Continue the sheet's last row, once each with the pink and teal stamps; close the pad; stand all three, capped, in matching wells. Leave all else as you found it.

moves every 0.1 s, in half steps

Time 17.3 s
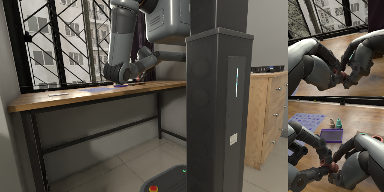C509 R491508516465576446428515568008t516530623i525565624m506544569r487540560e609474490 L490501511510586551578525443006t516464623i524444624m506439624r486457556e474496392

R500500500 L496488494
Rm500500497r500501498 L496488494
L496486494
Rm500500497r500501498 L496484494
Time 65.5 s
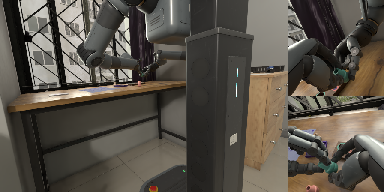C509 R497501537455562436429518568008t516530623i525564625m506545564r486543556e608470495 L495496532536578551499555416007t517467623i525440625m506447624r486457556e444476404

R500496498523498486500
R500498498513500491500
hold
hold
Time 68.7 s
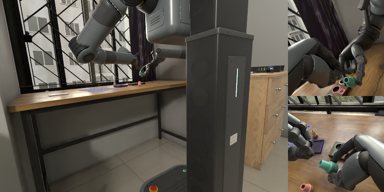C509 R497501537460572443430516570008t516530623i525564625m506545564r486543556e609469496 L492487528536578551499555416000t517456622i524447624m506452623r487460562e439471401

Lt500503500i500499500m500498501r500500497
Lr500499498
L500498500i500499501
Lt499508502i501490503m500502497
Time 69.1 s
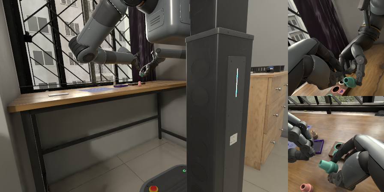C509 R497501537460572443430516570008t516530623i525564625m506545564r486543556e609469496 L492487528536578551499555416000t517459622i524445625m506450624r487459559e438471401

Lt499522504i503473504m500510482r500500502
Lt497539503i503464502m500510464r500501504
Lt500541500i503465498m500504461r500501506
Lt501531496i503475495m500496471r500500506
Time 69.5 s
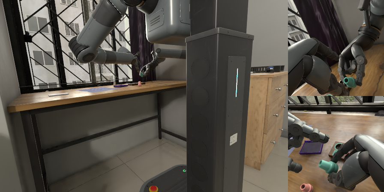C509 R497501537460572443430516570008t516530623i525564625m506545564r486543556e609469496 L492487528536578551499555416050t516499625i528406627m506460584r487460564e438471401

Lt501520496i501485496
Lt501510497
Lm500499498
hold
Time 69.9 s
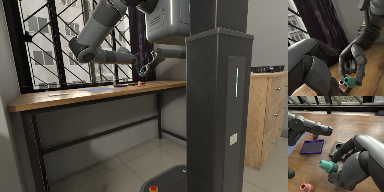C509 R497501537460572443430516570008t516530623i525564625m506545564r486543556e609469496 L492487528536578551499555416070t517513622i529396624m506456575r487459567e438471401

hold
hold
Lt500500501
hold
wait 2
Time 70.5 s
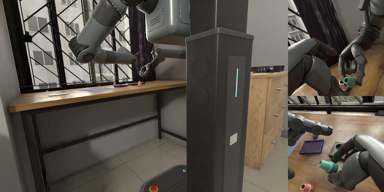C509 R497501537460572443430516570008t516530623i525564625m506545564r486543556e609469496 L492487528536578551499555416071t517513622i529395624m506456575r487459567e438471401

L500504500502500500500t500496501i500504501
L502506500t500490502i499510501
L502508500504500500500t500485502i499511501
L502508502t500488501i499509499
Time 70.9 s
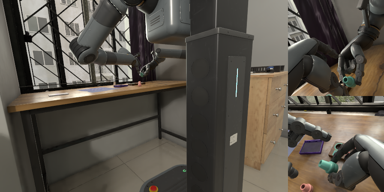C509 R497501537460572443430516570008t516530623i525564625m506545564r486543556e609469496 L492488528537577552499556417058t517505623i528406626m506456575r487459567e440473400

L502508502504500500500i499508499
L500508502504500500500i499510500
Rt508527490 L502508500504500498500t500497498i499512500
L502506500504500498500t500492499i499512500
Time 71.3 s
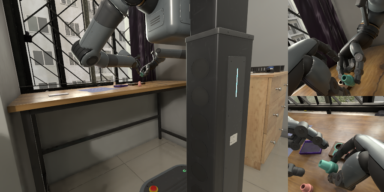C509 R497501537460572443430516570008t516529623i525564625m506545564r486543556e609469496 L492490528537575554499558419043t517496624i527417625m506456575r487459567e442475400

L502508500504498500500t500490500i499511500
L502508502504498500500t500489500i499511500
L502506502504500500500t500490500i500505500
L500504500t500492500i500505500
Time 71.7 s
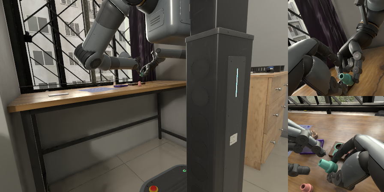C509 R497501537460572443430516570009t518529623i525564625m506545564r486543556e609469496 L493491529537574557500561421025t517484624i526430625m506456575r487459567e445478399

L500504500504500500500t500491500
L502506500t500499500i500506499
L502506500502500500500t501488498i499515496m500500498r500500498
L502504502502500500500t499497500i500499500m500501500r500501500
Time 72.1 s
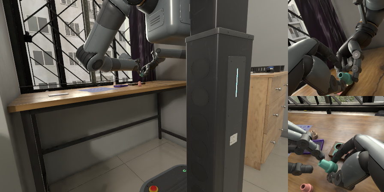C509 R497501537460572443430516570009t518529623i525564625m506545564r486543556e609469496 L493492529537573558500562422017t517478624i525435625m506456575r487459567e447480398

L500504502t500492499i500504499m500500499r500500499
L500504500502500500500t499502501i501492502m500500501r500500501
L502506502
L506508506
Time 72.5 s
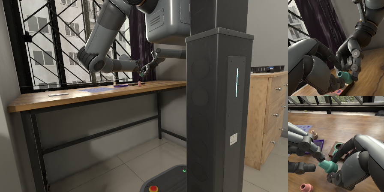C509 R497501537460572443430516570009t518529623i525564625m506545564r486543556e609469496 L493493529537572559500563423011t517473624i525435625m506456574r487460566e448481398

L507510508t500501500
Rt505527490 L507512508
L504510506
L504508506
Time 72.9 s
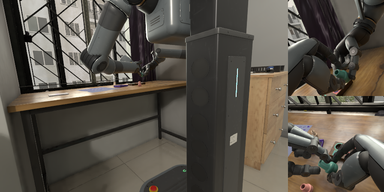C509 R497501537460572443430516570009t517529623i525564625m506545564r486543556e609469496 L494496531537572559501563423013t517474624i525433625m506456575r487460567e450483399

L502506504
hold
L500502500
hold
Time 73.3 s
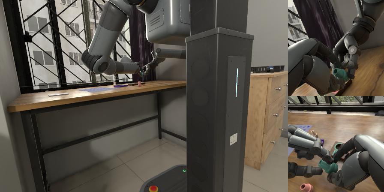C509 R497501537460572443430516570009t517529623i525564625m506545564r486543556e609469496 L495497531537572559501563423013t517474624i525433625m506456575r487460567e451483400

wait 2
Lt500494500i499505500
hold
Li499506500
Lt500495500i499506500
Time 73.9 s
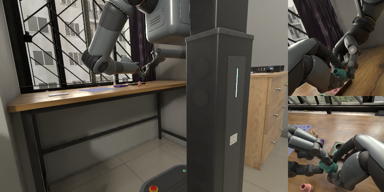C509 R497501537460572443430516570009t517529623i525564625m506545564r486543556e609469496 L495497531537572559501563423006t517469624i525438625m506456575r487460567e451483400

Lt500496500i500504500
Lt501495499i500506498
Lt502485494i499516493m500500498r500500498
Lt503475490i498525488m500500497r500500497
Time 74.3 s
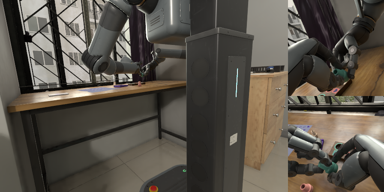C509 R497501537460572443430516570009t517529623i525564625m506545564r486543556e609469496 L495497531537572559501563423004t517468624i525440625m506456575r487460567e451483400

Lt504472488i498526487
Li498526487m500500497r500500497
Lm500500497r500500497
Rt504527490 Lm500500497
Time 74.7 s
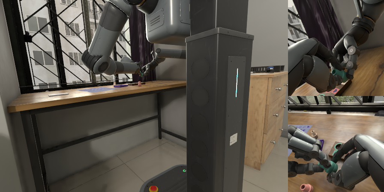C509 R497501537460572443430516570009t518529623i525564625m506545564r486543556e608469496 L495497531537572559501563423000t514466622i524443624m506456570r487460562e451483400

Lm500500497r500500497
L498500500500500500500
Lt508474490m500500497r500499497
hold
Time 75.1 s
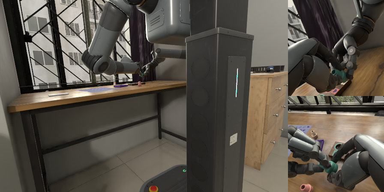C509 R497501537460572443430516570009t517529623i525564625m506545564r486543556e608469496 L495497531538571559501564423000t514465622i524443624m506456567r487459559e451483400

Lt508474489m500500497r500499498
hold
hold
Lt504486496i499513495
Lt500501500i500501500m500500501r500500501
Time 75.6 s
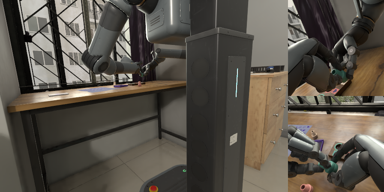C509 R497501537460572443430516570009t517529623i525564625m506545564r486543556e608469496 L495497531538571559501564423000t514465623i524443624m506456564r487458557e451483399

Li500499500
Lt500501500i500499500
Lt500501500i500498500
Lt500501500i500498500
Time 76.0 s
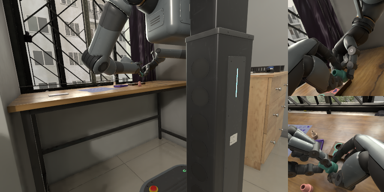C509 R497501537460572443430516570008t517529623i525564625m506545564r486543556e608469496 L495497531537571559501564423004t514469623i525440625m506456565r487458558e451483400

Lt502508500i501491500m500500504r500501503
Lt503512500i501486500m500500506r500501505
Lt503510500i501489500m500501507r500501506
Lt501504500i500496500m500500506r500501505
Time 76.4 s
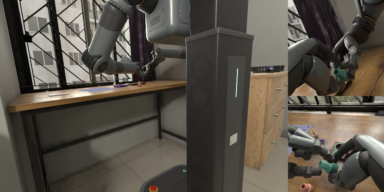C509 R497501537460572443430516570008t516530623i525564625m506545564r486543556e609469496 L495497531537572559501563423020t516479623i526428625m506456571r487459563e451483400

hold
Lt500499500r500500502
Lm500500501
hold
L500500500
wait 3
L500502500
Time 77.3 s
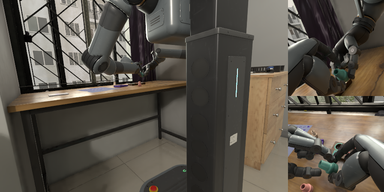C509 R497501537460572443430516570008t516530623i525564625m506545564r486543556e609469496 L495497531537572559501563423020t516479623i526428625m506456575r487460566e451483400

L502504502
L504506504
L504508506
L504508506
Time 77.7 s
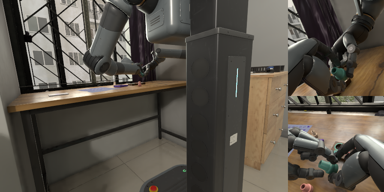C509 R497501537460572443430516570008t516530623i525564625m506545564r486543556e609469496 L495498532537572559501563423020t516479623i526428625m506456575r487460566e452484400

L502506504
L502502502
hold
L500500500
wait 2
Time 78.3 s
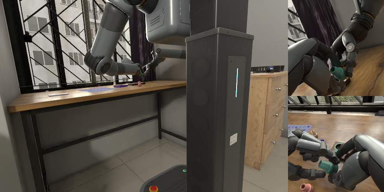C509 R497501537460572443430516570008t516530623i525564625m506545564r486543556e609469496 L496499533537572559501563423020t516479623i526428625m506456575r487460566e453484401

Rt507531488i497469485 L502502502t501496500i500504500
Rt508532487i498468484 L502506504
Lt500496500i499504500
Lt500497500i500504500
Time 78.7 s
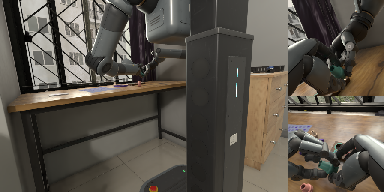C509 R497501537460572443430516570008t515530623i525564624m506545564r486543556e609469496 L496500534537571559501564423015t517475623i525432625m506456575r487460566e454484401

Lt500497500i500504500
Lt500497500i500505500
Lt500497500i500499500
Lt500495499i499506498
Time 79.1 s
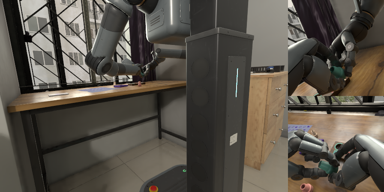C509 R497501537460572443430516570008t515530623i525564624m506545564r486543556e609469496 L496500533537571559501564423012t517473624i525434625m506456575r487460566e454484401

Lt502485496i499517494m500500497r500500498
Lt503475491i498527489r500500497
Lt503471489i497529487m500500497
Lt504470488i498529486m500500497r500500497
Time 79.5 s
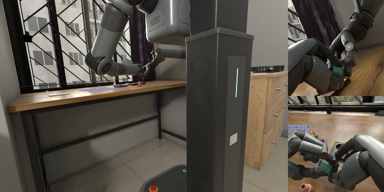C509 R497501537460572443430516570008t516530623i525564624m506545564r486543556e609469496 L496500533537571559501564423008t515471623i525437624m506456572r487460564e454484401

Lt505469487i497531485m500500497r500500497
Lt507469487m500500497
Li497532484m500500497r500500497
Lm500500497
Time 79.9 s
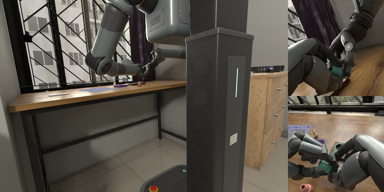C509 R497501537460572443430516570008t516530623i525564625m506545564r486543556e608469496 L496500533537571559501563423007t514470622i525437624m506456568r487460560e454484401

hold
L496498498m500500497r500499498
L496494496
L496490494
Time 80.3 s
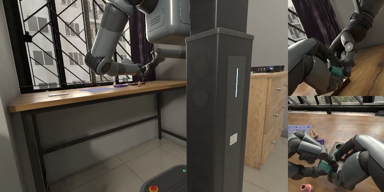C509 R497501537460572443430516570008t517530623i525564625m506545564r486543556e608469496 L496499533537572559501563423007t514470623i525437624m506456565r487459558e453484401

L495488492t509469487m500499499r500499499
L495488492
L493486492
L493484492
